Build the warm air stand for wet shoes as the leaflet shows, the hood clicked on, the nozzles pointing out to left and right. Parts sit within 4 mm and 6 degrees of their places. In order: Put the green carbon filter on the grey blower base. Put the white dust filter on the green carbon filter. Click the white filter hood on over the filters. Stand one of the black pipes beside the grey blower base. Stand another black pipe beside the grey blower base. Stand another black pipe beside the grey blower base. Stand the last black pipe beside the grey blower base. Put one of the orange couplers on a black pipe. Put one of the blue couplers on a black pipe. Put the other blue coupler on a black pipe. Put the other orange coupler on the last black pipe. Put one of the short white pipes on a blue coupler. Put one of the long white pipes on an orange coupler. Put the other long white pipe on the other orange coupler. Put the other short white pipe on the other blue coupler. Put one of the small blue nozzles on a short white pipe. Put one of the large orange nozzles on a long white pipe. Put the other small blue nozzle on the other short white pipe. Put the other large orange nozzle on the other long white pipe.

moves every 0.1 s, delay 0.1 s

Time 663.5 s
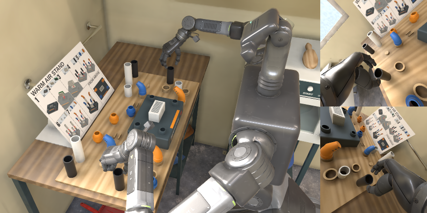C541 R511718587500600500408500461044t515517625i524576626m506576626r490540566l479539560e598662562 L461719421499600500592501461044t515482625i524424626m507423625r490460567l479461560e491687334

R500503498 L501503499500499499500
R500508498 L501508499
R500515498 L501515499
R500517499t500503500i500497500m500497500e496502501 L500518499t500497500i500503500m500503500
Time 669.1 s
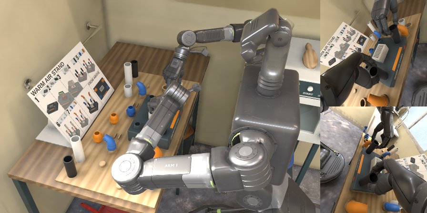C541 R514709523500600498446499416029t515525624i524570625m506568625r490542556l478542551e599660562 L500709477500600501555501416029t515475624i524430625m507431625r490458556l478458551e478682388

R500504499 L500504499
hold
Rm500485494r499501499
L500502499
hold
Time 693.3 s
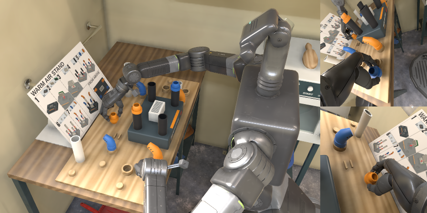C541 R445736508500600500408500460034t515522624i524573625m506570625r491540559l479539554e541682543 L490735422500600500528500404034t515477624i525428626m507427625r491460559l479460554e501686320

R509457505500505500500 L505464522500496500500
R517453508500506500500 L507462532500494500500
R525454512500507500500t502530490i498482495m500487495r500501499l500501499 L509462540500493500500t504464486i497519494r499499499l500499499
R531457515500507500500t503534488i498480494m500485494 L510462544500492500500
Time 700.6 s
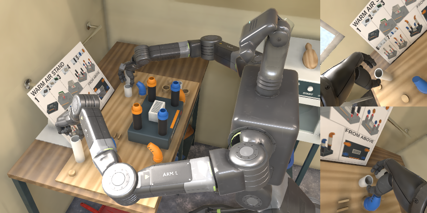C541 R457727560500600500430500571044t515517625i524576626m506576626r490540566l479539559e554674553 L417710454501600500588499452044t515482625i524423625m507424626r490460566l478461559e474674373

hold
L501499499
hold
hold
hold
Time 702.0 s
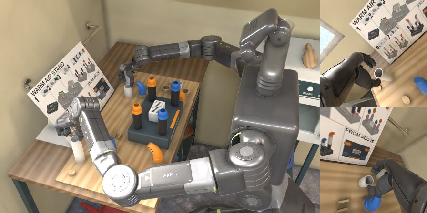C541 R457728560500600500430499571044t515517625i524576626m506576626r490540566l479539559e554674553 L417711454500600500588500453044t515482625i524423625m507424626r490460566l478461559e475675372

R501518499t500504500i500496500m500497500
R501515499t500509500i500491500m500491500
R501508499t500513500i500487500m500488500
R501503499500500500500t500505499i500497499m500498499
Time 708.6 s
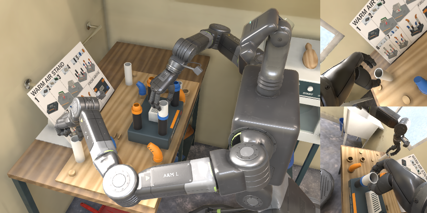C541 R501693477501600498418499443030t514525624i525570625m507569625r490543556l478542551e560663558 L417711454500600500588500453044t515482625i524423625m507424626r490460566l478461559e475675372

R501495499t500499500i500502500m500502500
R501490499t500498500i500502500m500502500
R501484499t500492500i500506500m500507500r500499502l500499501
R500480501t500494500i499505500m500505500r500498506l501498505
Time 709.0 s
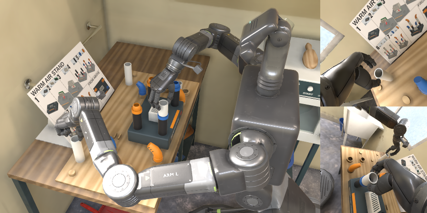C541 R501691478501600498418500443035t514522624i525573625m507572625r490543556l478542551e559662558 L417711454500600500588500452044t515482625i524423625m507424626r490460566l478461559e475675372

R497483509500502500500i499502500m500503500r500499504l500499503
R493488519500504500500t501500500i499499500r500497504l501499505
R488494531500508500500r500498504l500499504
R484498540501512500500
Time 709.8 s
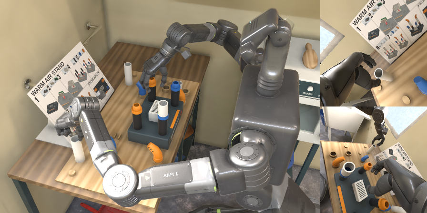C541 R491686499501600498408500462045t515517624i524576625m507577625r490539565l478539559e568660561 L417711454500600500588500453044t515482625i524423625m507424626r490460566l478461559e475675372

R481509549501517501500r500501501e511499502
R480509549501517501500
R480509549501516501500
R481510548501516500500
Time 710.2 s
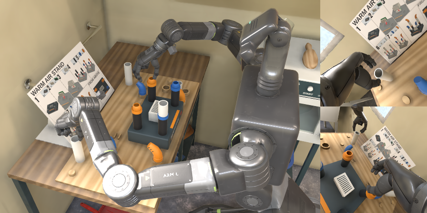C541 R483690520500600499401500485045t515517624i524576625m507577625r490540566l479539559e573661562 L417711454500600500588500452044t515482625i524423625m507424626r490460566l478461559e475675372

R481512549501517500500
R480511548501517500500
R480512548501517501500
R481512548501516501500
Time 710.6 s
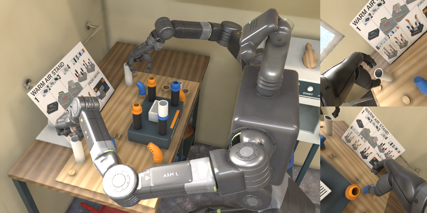C541 R474695540501600499400501508045t515517624i524576625m507577625r490540566l479539559e572662561 L417711454500600500588500453044t515482625i524423625m507424626r490460566l478461559e475675372

R481513548501513501500
R480513548501510500500
R480514548e481501495
R480514546
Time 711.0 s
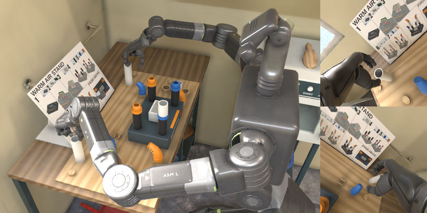C541 R466700561500600499404500527045t515517624i524576625m507577625r490540566l479539559e567664560 L417711454500600500588500453044t515482625i524423625m507424626r490460566l478461559e475675372

R482513542
R485512537501500501500
R488511528
R491510519
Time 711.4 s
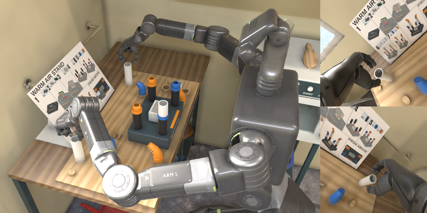C541 R459707579501600500404501529045t515517624i524576625m507577625r490540566l479539559e558665557 L417711454500600500588500453044t515482625i524423625m507424626r490460566l478461559e475675372

R495507509
R499504502
hold
hold
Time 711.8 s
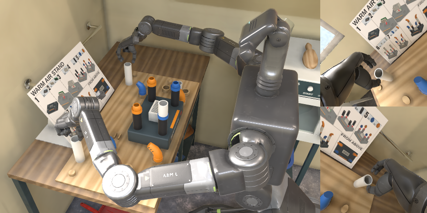C541 R456711585500600500404500529045t515517624i524576625m507577625r490540566l479539559e554667555 L417711454500600500588500453044t515482625i524423625m507424626r490460566l478461559e475675372

hold
R500502498 L501503499
R500507498 L501508499
R500515497 L502515499
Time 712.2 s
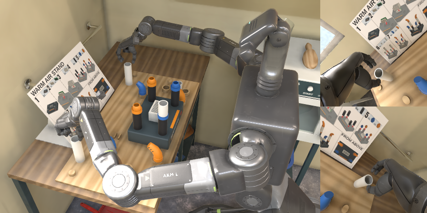C541 R456711584500600500404500529045t515517624i524576625m507577625r490540566l479539559e554667555 L417711454500600500588500453044t515482625i524423625m507424626r490460566l478461559e475675372

R501518498t500503500i500497500m500497500 L501518499t500497500i500503500m500503500
R501515498t500508500i500492500m500492500 L501516499t500491500i500508500m500509500
R501508499t500512500i500488500m500488500 L501510499t500488500i500512500m500513500
R501503498t500511500i500489500m500489500 L501503499500500500500t500495500i500506500m500505500
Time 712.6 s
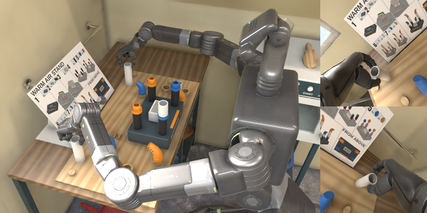C541 R456718584500600500404500529038t515520624i524573625m507573625r490540566l479539559e554670555 L417718454500600500588500453037t515479625i524427625m507427626r490460566l478461559e476679372

Rt501509498i499497499m499498499r500500499 Lt501486496i499506498m499505497r500500498l501499499
Rt502525492i498492497m499493496r500500497l500500498 Lt503471490i498511496m499510494r500500497l501499497
Rt504537485i498485494m499486493 Lt504462484i498517494m499516492
R500500499i498482494m499484493r500500497l501500497 Lt504465485i498519494r500500497l500500498
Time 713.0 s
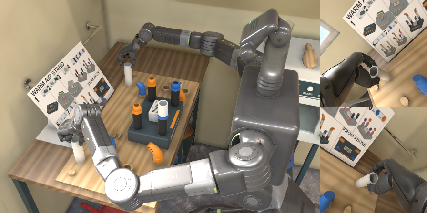C541 R456719584500600500404500529031t515524625i523570626m506569625r490540565l479539559e554670554 L417719454500600500588500453030t515475624i524429625m506431625r490460565l479460558e476679372

R500499499t504536485i498478493m499481492r500500497 L500499499t504465485i498521494m499518493r500500497l500500498
R500495499r500500497l501500498 L500496499l500500498
R501490499r500500497l500500498 L501490499r500500497l501499498
R501481498r500500497l500500498 L502481499
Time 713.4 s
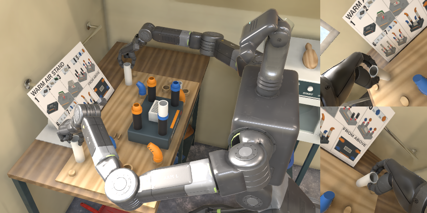C541 R456719584500600500404500529029t515526624i525570625m505569625r491540561l479539556e554670554 L417719454500600500588500453029t515474624i524429625m505432625r490460561l479460555e476679372

R503473496 L504472500r500500497l500499498e497485501
R507466489500498500500i496478493m501483493r499501498l500501498 L511466504500502500500e496483502
R512463481500496500500 L520464509500505500500e496483503
R517462472500493500500 L530463514500507500500r499499498l500499498
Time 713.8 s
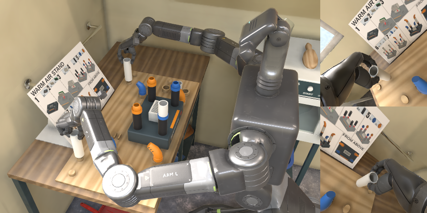C541 R457709582500600500404500528028t515526624i525570625m505568625r490540558l479540553e556667556 L419709455500600500588500452028t515474624i525429625m505432625r491460558l479459553e474674372

R519460467500492500500r500501499l500501499 L535460517500508500500
R521461464500491500500 L538462518500508500500
R522462462500491500500e519487506 L540463519500509500500r500498499
R523464460499491500500r500501499l500501499e517488505 L540465520500509500500
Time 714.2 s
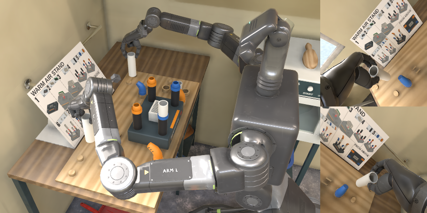C541 R464694570499600501402499518028t515526624i525570625m506568625r490541557l478541552e565663559 L432694462500600500582500443028t515474624i525429625m505432625r490459556l478458551e473668374

R523464459499491499500e515488504 L542464521500509499500
R524466458499491499500 L543467521500509499500
R524467458500491499500 L543467521500509500500
R525467457500491500500 L544469521500509500500
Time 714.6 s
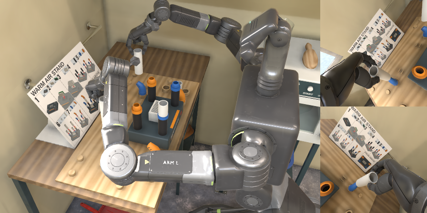C541 R474681555500600501400500505028t515526624i525570625m506568625r490542556l478542551e571658561 L449681471500600500574500433028t515474624i525429625m505432625r490457556l478458551e473662381

R524470458499491500500 L543471520500508500500
R523476460499492500500 L541477519500507499500
R520483465499493499500 L536483518500506500500
R515492472 L528493514500504500500e504492515
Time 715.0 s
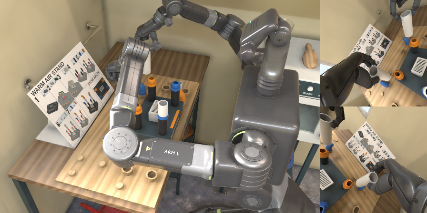C541 R483669539499600501400499494028t515526624i525570625m506568625r490542556l478542551e575655562 L466669480500600500566500425028t515474624i525429625m505432625r490457556l478458551e474655390

R510500480 L519501509500502500500
R505505489500499500500t504529489i496481494m500487495r500501499 L510505503i496522493
R502505495t504526491i496483495m500489496 L504505500
hold
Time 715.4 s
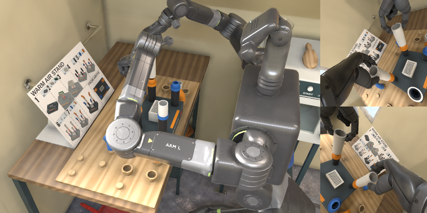C541 R488669530500600500401500490028t515526624i525570625m506568625r490542556l478542551e576654562 L474669485500600499563500422028t515474624i524429625m505432625r490457556l478458551e475653395

R501500499
hold
hold
Lm501517494
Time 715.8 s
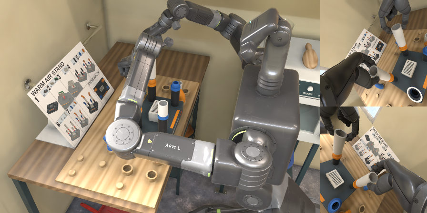C541 R488670531500600500401500489029t517525624i524570625m506568625r490543555l478542551e577655562 L474670485500600500563500422029t515474624i522429625m505432625r490457556l478458551e475654395

R501499499t501526491 L500500498501500499500
R501501500499500500500 L500503497503500499500
R501503501 L501505497504501499500
R501505500 L501505498
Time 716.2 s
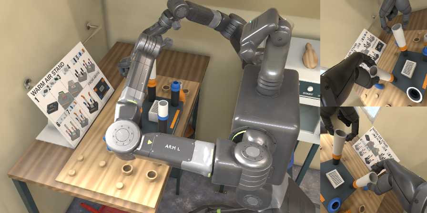C541 R488670531500600500401500489029t516525624i524570625m506568625r490543555l478542551e577655562 L474670485501600501563500422029t515474624i523429625m506431625r490457556l478458551e475655394

R501505499 L501504499
R501505498 L501505499
R501504499 L501506498
R500504499 L500508498
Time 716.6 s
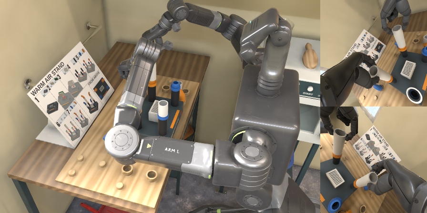C541 R488673531500600499401500489029t516525624i524570625m506568625r490543555l478542551e578656562 L475672485501600504562502422029t515474624i523429625m506431625r490457556l478458551e475657393

R500505499 L500509498
R500505498 L500505499
R501504498 L501504498
R501504499 L501504498
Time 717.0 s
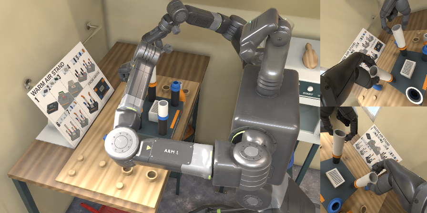C541 R488675531500600499401500489029t516525624i524570625m506568625r490543555l478542551e579656563 L474675485501600503562502422029t515474624i523429625m506432625r490457556l478458551e474659392

R501503499 L501504498
hold
Rt500526491
hold
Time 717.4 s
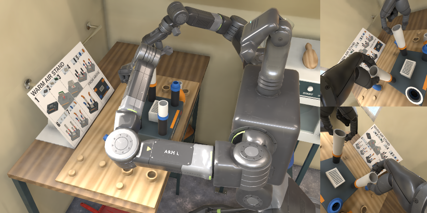C541 R488676531499600499401499489029t516525624i524570625m506568625r490543555l478542551e579657563 L475676484501600504562502422029t515474624i523429625m506432625r490457556l478458551e474660392

Rt501528491i497482495m500488496
Rt502532488i497481494m500487495
Rt502528491i497484495m500488496 Lt503471490i499517495m500514495
Rt501511498i499494499m500495499 L501501499t501489497i500507498m500505498
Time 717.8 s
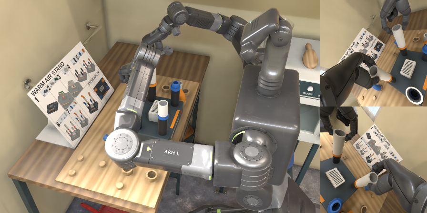C541 R488676531499600499401499489029t515525624i524569625m506568625r490543555l478542551e579657563 L474676484501600504562502422029t515474624i523429625m506432625r490457556l478458551e474660392

R501499499t500499500i500501500m500501500 L501499499t500501500i499500500m499500500
R501498499t500499500 Lt500501500i499499500m500499500
Rt500499500i500502500m500502500 Lt500501500i499498500m500498500
R501495499t500498500i500502500m500502500 L501496499t500501500i500497500m500498500
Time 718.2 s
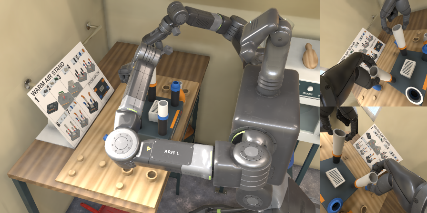C541 R488676531500600499401500489033t515522624i524571625m506569625r490543555l478542551e579657563 L474676485501600503562502422033t515477624i523428625m506430625r490457556l478458551e474660392

R501490498t500495500i500505500m500505500r500500501l500500501 L501491498t500505500i500495500m500495500r500500501l500500501
R501481498t500494500i500505500m500506500r500498504l501498503 L500485498t500507500i501494500m500494500r500500503l500502504
R501475500t500496500r500497505l501498506 L499482498t501505500i501497500m500496500r500501504l500501503
R502477507500498500500t500499500i499500500r500498506l500499503 L493486494500502500500i501500500r500502506l501502505
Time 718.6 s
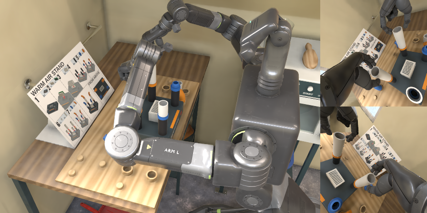C541 R488672531500600499401499489044t515517624i524577625m506575625r490541558l478541553e578656562 L474673484501600503562502422044t514482624i523422625m506424625r490458558l478459553e474658392

R503485515500495500500l501498503 L486494489500505500500i500502500r500501504l500500503
R506498525500491500500l501498503 L478505484500510500500t500499500r500499503l500500503
R509511532501488500500r500500502 L474511482500515500500r500500502l500500502
R514523535501485500500r500500502 L473517482500518500500r500500502
